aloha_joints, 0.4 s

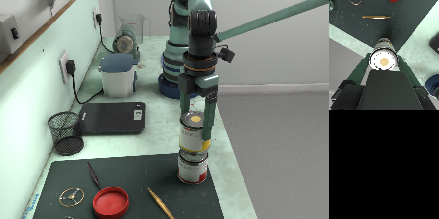R joints -44 30 87 63 59, 339 327 158, 0 0 -100, -26 -97 0, 71. Camera 780 643 544, -62 -58 -54, -68 73 0
[-0.767, 0.526, 1.515, 1.098, 1.031, 0.89]

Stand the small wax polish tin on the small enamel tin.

[-0.767, 0.543, 1.525, 1.071, 1.031, 0.76]
